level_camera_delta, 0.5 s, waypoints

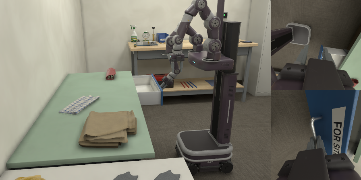R 217 718 2115, -63 77 -4, -77 -64 -7, 12. L 295 441 1715, 1 100 0, -100 1 -6, 51. Base. Camera 759, -1 32 95, 100 2 0

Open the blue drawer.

R549499503499502498494 L501500500500500500500
